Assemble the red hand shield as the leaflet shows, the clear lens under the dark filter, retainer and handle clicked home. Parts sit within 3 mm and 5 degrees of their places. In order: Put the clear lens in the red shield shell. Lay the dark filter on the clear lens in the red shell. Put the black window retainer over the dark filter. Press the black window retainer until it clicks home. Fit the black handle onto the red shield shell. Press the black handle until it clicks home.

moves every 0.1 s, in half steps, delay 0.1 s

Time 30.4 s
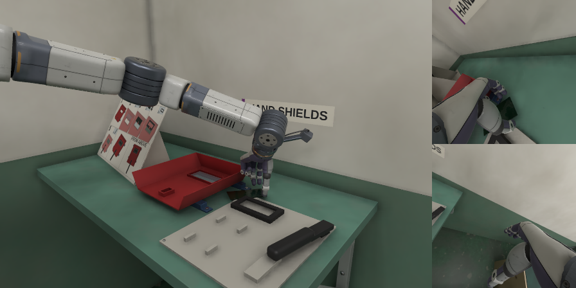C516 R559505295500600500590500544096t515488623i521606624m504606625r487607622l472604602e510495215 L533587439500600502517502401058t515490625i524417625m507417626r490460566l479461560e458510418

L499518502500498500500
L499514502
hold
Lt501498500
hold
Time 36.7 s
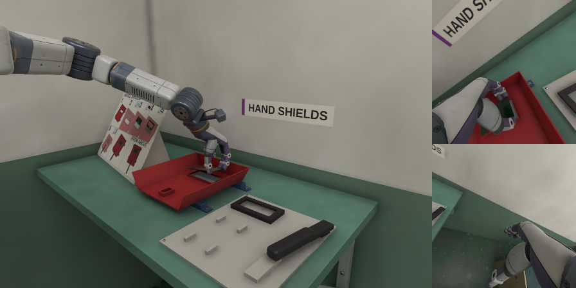C516 R559505296500600500590500544096t515488623i521606624m504606625r487607622l472604602e511495216 L500578453498600491435492425046t516485625i524424625m506424625r490457556l478458551e409496451

hold
L500500500
hold
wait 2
L503500499
hold
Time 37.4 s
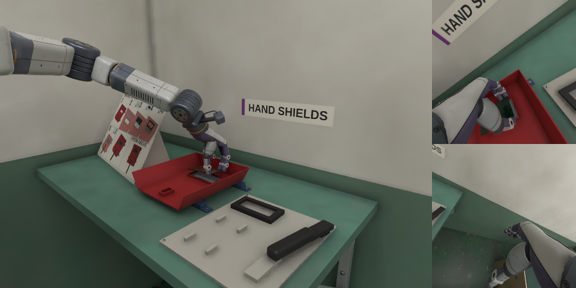C516 R559505295500600500590500544096t515488623i521606624m504606625r487607622l472604602e511495216 L500579453498600491435492424046t516485625i524424625m506424625r490457556l478458551e408497451

hold
hold
L500506500500502500500
L500512500503504499500
L500514500503506499500
L500514500
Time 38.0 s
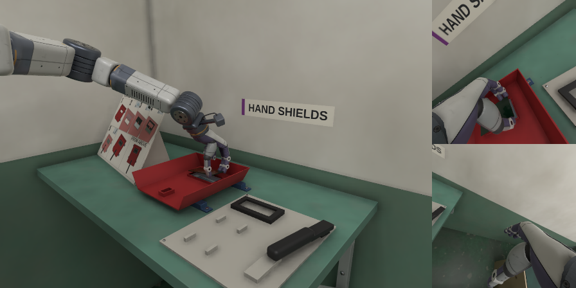C516 R559505295500600500590500544096t515488623i521606624m504606625r487607622l472604602e511495216 L500580453498600492434493425046t516485625i524424625m506424625r490457556l478458551e409497451

L500512500500504500500
L500510500
L502506501
hold
L501502503
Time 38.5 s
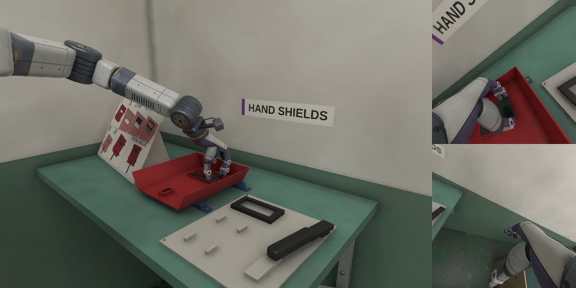C516 R559505295500600500590500544096t515488623i521606624m504606625r487607622l472604602e511495216 L501583454498600492432493427046t517485625i524424625m506424625r490457556l478458551e409499451

L501502503
L498504503505498496500
L494504501509500494500
L493504500510500492500
L494502498507500493500t500484498
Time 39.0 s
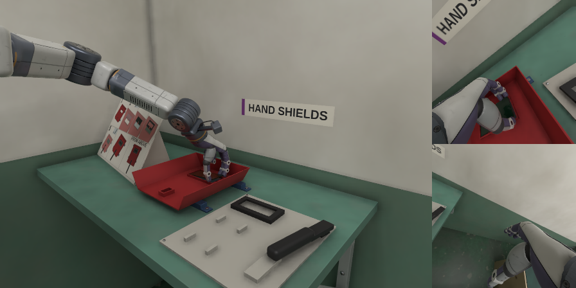C516 R559505295500600500590500544096t515488623i521606624m504606625r487607622l472604602e511495216 L500584454501600496432498427046t517485625i524424625m506424625r490457556l478458551e408499451

hold
L498500499502500497500t500488498i499505499m500506499
Lt500496500i500502500m500502500
Lt500501500i500499500m500499500
Lt500503500i500497500m500497500
